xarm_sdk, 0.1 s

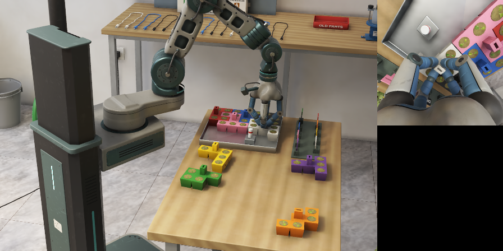R 468 -257 853, -1 2 -100, 83 56 1, 16, tips 0 -18 156, 14 0 157, 0 17 157, -15 0 156. Base. Camera -1010 -1463 1740, 61 66 -43, 73 -68 1
arm.set_servo_cartesian([467.9, -256.6, 852.8, 179.7, -1.1, 124.3])
arm.set_gripper_position(86)
arm.move_thumb(0.0, -18.4, 156.4)
arm.move_index(14.1, 0.0, 156.8)
arm.move_middle(0.0, 16.8, 156.7)
arm.move_ring(-15.1, 0.0, 156.5)
base.move(0.0, 0.0, 0.0)

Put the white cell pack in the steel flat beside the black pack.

arm.set_servo_cartesian([467.1, -256.6, 851.3, 179.7, -1.0, 124.3])
arm.set_gripper_position(7)
arm.move_thumb(0.0, -5.7, 150.0)
arm.move_index(-7.1, 0.0, 144.4)
arm.move_middle(0.0, -3.6, 145.3)
arm.move_ring(4.3, 0.0, 145.1)
